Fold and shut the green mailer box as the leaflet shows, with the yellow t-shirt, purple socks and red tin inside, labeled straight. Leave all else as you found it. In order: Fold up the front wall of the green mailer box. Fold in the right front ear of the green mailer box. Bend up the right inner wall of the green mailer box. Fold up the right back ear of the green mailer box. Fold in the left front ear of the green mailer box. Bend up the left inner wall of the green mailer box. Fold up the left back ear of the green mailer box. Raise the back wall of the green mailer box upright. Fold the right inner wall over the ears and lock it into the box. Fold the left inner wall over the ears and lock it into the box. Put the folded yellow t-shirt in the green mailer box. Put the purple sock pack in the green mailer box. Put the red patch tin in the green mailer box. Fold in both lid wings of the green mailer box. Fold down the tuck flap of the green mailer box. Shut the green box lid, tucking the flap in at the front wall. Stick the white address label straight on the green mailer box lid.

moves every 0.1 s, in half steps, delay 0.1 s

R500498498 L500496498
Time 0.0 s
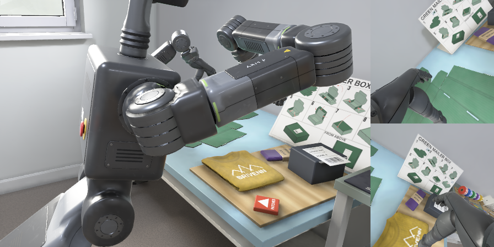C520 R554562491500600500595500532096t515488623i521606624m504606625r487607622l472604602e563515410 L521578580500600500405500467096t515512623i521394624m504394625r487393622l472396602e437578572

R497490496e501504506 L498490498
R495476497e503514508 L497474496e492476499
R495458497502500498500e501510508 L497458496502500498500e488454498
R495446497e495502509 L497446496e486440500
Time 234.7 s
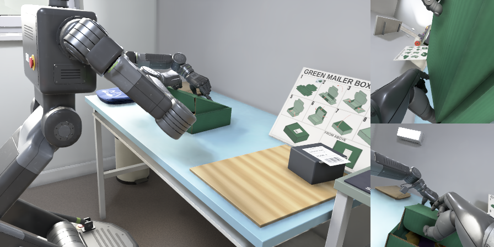C520 R487583604517575564566444550026t515518625i515575625m507544574r490541566l478539559e494577490 L524602633543590500449524583071t516511623i515395624m507456575r490460566l478461559e419558637

R504496501t498510498 Lt503501499
Lt501499500
Lt498497500
Lt501496501
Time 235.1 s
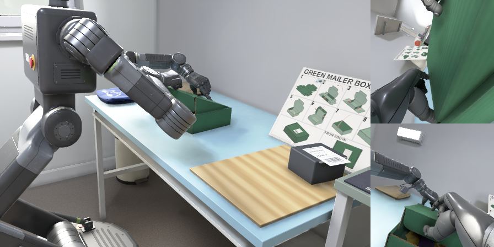C520 R487583604517575563566444550026t515518624i515575625m507544574r490540566l478539559e494577490 L524602633543590500449524582071t518511622i515395624m507456575r490460566l478461559e419558637

Rt498511499 Lt497497500
Lt496501501i502498499
Lt495503500
Rt498511498 Lt500503500
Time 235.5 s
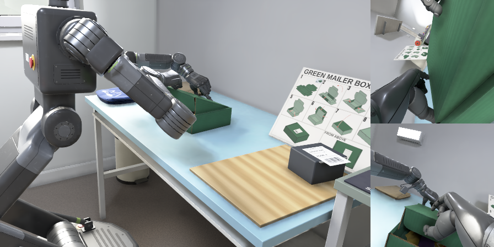C520 R487583604517575563566443550025t515519625i515575625m507544574r490540566l478539559e494577490 L524602633543590500449524582070t513510623i515395624m507456575r490460566l478461559e418558637

Lt499502500
Lt502502500
Lt505502500
Li502496499
hold
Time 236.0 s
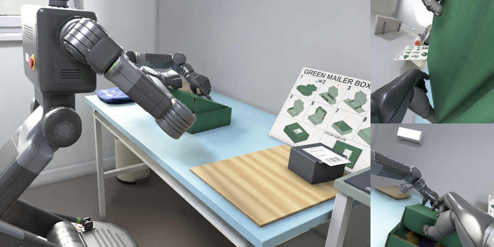C520 R487583604517575563566444550025t515519625i515575625m507544574r490540566l478539559e494577490 L524602633543590501449524583072t512513623i516396624m507456575r490460566l478461559e419557637

R502502498 Lt506500500
R499512494500500502500
R494520491 Li500499500
R492524489498502502500r499499500 Lt505502500
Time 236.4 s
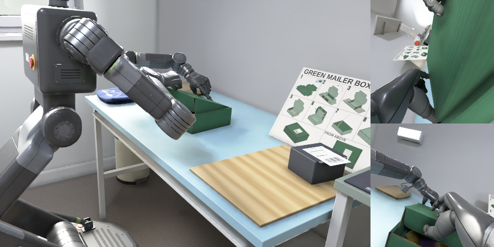C520 R486585604516576563566444550024t515519624i515575625m507544574r490540566l478539559e493578489 L524602633543590500449524583072t516511623i516393623m507456575r490460566l478461559e419558637

R490520489499502504500e495506495 Lt505502500
R489512492499502504500 Li501500500
R486508488499500504500r500499499 Lt502500499i499501500
R481510485497500507500t500509498 Li499502501
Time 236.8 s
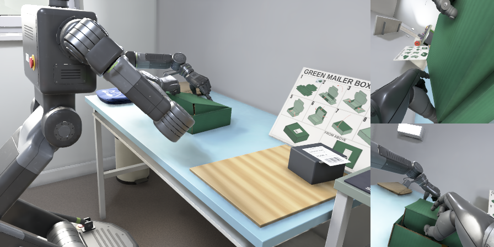C520 R485589602515578561568447551024t514520624i515575625m507544574r489540566l478539560e492579488 L524602633543590501449524583074t518514623i516392623m507456575r490460566l478461559e419558637

R479514483 L497502496500498498500t501499500
R479516485r501500500
R482522489t501498500i500495499 Li500502501
R489526492t501493501i500494499 Lt498499501
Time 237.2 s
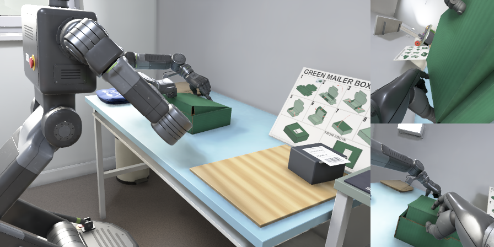C520 R480592599513579560569449551018t514528622i515579626m507544574r490539566l478539560e490581485 L523603633544590501449524582073t519513622i515394623m507456575r490460566l478461559e418558637

R493528497t501492502 Lt499499501
R496528499i501494500e495502497
R498528500t501497501i501494500 Lt499499500
R500528500 Li500499500
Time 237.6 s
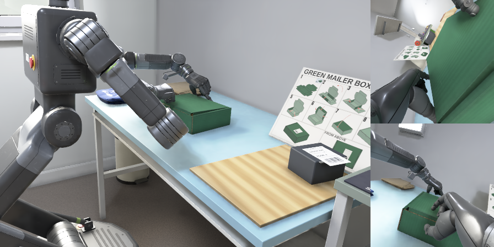C520 R480598598513579560569449551025t515520624i515576625m507544574r490540566l478539560e488583484 L523603633544590501449524583072t516513623i515395624m507456575r490460566l478461559e418558637

R500522500498500502500t500499500 Lt499499500
hold
R500514502i500494499
Ri500493499
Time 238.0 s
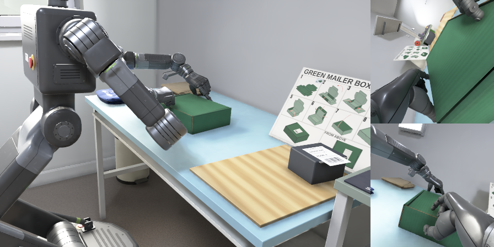C520 R480600598513578561569449551026t515519624i516576626m507544574r490540566l478539560e488583483 L523603633544590501449524583072t514513622i515395624m507456575r490460566l478461559e418558637

Lt502499501i501500500
Ri500493500
Ri500492500 Lt503499500
Li501499500
Lt503500500
hold
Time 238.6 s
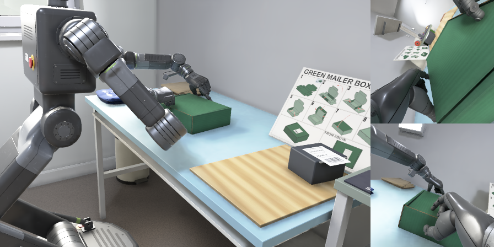C520 R480600598513578561569448551026t515519624i515576626m507544574r490540566l478539560e487583483 L523603633544590501449524583073t514513622i515394624m507456575r490460566l478461559e418558637

Ri500492499 Lt503499500
Le499494506
Lt502501499e498482512
Ri500491499 Lt501501499e499474516
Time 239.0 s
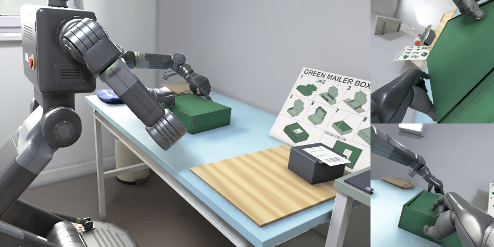C520 R480600598513578561569448551025t515519624i515575625m507544574r490540566l478539560e487583483 L523603633544590501449524583073t515513622i515394623m507456575r490460566l478461559e418556638

Lt501503499i500501500e499472516
Le499472516
Le500472514
L498500500e502472512
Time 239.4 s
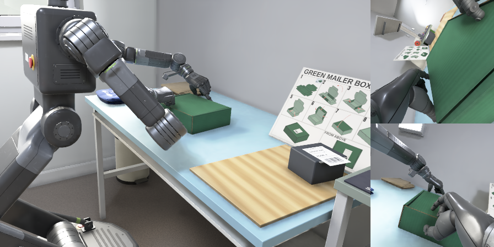C520 R480600598513578562569448551025t515519624i515575625m507544574r490540566l478539560e487583483 L523603632544590501449524583075t514516621i515395624m507456575r490460566l478461559e418550641

Ri500491499 Le502470512
Le504472510
R500490498t500505500i500492500 L508482513t501488503i500512503
R499448494i500494500 L523450531t501482503i500518502
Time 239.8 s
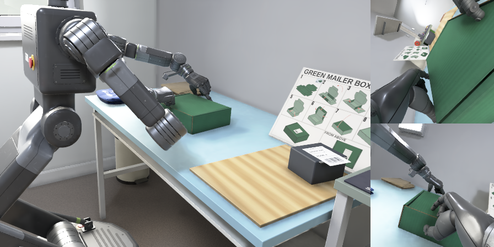C520 R480599598513578561569449551024t515520624i515574626m507544574r490540566l478539560e488583484 L524602633543590501449524583072t515514621i515397624m507456575r490460566l478461559e420545642

R507410483t500505500i500494500e535466506 L522418539t500483503i500516501
R523400466t500501500i500499500r500501500e544452487 L501404532i500510499
R540418447498498500500t501505499i501493499m500500499l501500499e546442456 L481410521500494498500t500493501i500509500
R556440432494496501500t500501500i500499500m499500500l501500500e543432426 L473426506495484493500t500499498i500512500
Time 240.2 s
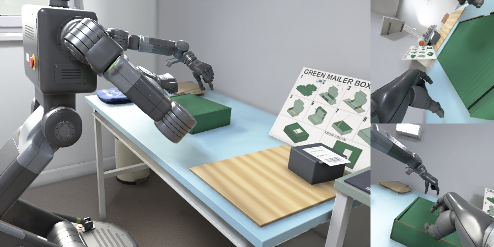C520 R483583593512579560570450552017t515524624i515569626m507544574r490540566l478539560e493577483 L526586640544590501449524582045t515496627i515415625m507456575r490460566l478461559e422538643

R567464424488494504500t500504499i500495499e537422405 L475454496492476487500t500500498i500512500
R571484422485490506500t499500500i499502500m500500501 L486480488490470485500t500494499i500512500
R574496417481488507500 L495498485488468486500t500488500i500507500
R574500417481488509500 L497502482487470484500t500488500i500505500e468496517
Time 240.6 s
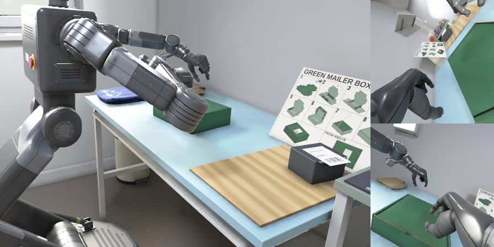C520 R499577575505586551567459561013t515527624i515566625m506543574r490540566l479539559e501557459 L523578639552585505435535567031t515489624i515430626m507456575r490460566l478461559e407534653

R574500417481490509500 L497502482489470483500t500489500i500504500e474482514
R570500418481490507500 L497500482489468483500t500489500
R570500420481488507500 L497500480489468483500t500493500i500501500
R572500420481488509500 L497498480489468483500t500491498i501511497m500500498r500500499l500500499
